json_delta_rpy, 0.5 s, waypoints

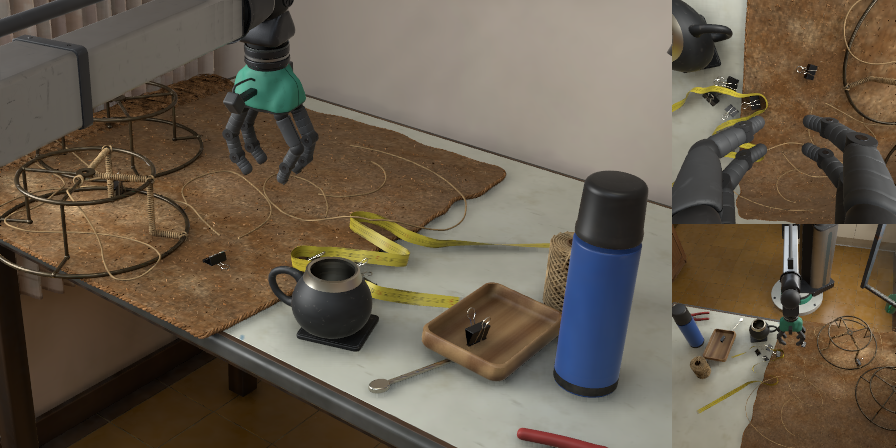R 608 872 148, 4 6 -100, -82 58 0, 42, tips 18 -29 146, 18 29 146, -18 29 146, -18 -29 147. Camera 537 -470 735, 11 89 -45, 99 -11 3

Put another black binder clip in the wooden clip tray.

{"arm": {"position": {"x": -145.7, "y": 137.2, "z": 0.5}, "rotation": {"roll": 2.3, "pitch": -1.5, "yaw": 13.6}, "thumb": {"thumb_x": 0.0, "thumb_y": -0.2, "thumb_z": 0.0}, "index": {"index_x": 0.0, "index_y": 0.3, "index_z": 0.1}, "middle": {"middle_x": 0.0, "middle_y": 0.3, "middle_z": 0.1}, "ring": {"ring_x": 0.0, "ring_y": -0.4, "ring_z": -0.7}}}
